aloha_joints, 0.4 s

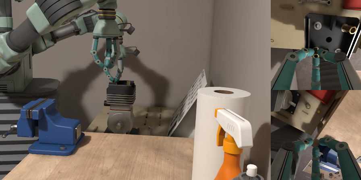R joints 130 45 -100 111 -98 120 -51, 399 -216 349, 0 0 -100, -25 -97 0, 16, tips 0 -16 147, 14 9 147, -14 8 146. L joints 112 22 -97 101 -103 106 -27, 460 63 249, 0 0 -100, 34 -94 0, 8, tips 0 12 147, 11 -7 147, -10 -6 147. Torso joints 294. Base. Camera 314 -1334 494, 16 97 -21, 99 -16 3
[1.963, 0.391, -1.697, 1.766, -1.806, 1.853, -0.472, 0.06, 0.000, 0.012, 0.147, 0.011, -0.007, 0.147, -0.010, -0.006, 0.147, 2.269, 0.783, -1.746, 1.930, -1.717, 2.102, -0.891, 0.12, 0.000, -0.016, 0.147, 0.014, 0.009, 0.147, -0.014, 0.008, 0.146, 0.294, 0.000, 0.000, 0.000]

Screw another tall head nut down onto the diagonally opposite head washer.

[1.981, 0.390, -1.721, 1.770, -1.779, 1.825, -0.869, 0.00, 0.000, 0.003, 0.143, 0.002, -0.001, 0.142, -0.002, -0.001, 0.142, 2.269, 0.784, -1.746, 1.931, -1.717, 2.103, -0.890, 0.11, 0.000, -0.016, 0.147, 0.014, 0.009, 0.147, -0.014, 0.008, 0.146, 0.294, 0.000, 0.000, 0.000]
